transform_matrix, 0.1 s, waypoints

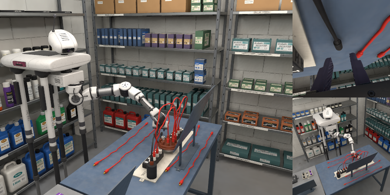R 805 245 55, -25 66 -70, -94 -34 2, 32. Base. Camera 1472 -1233 835, -45 84 -31, 88 47 -1
matrix: 0.224 -0.941 -0.253 0.805 -0.667 -0.337 0.664 0.245 -0.711 0.020 -0.703 0.055; gripper: 0.032
base: 0.000 0.000 0.000

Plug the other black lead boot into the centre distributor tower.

matrix: 0.226 -0.942 -0.248 0.806 -0.669 -0.335 0.664 0.243 -0.708 0.016 -0.706 0.049; gripper: 0.027
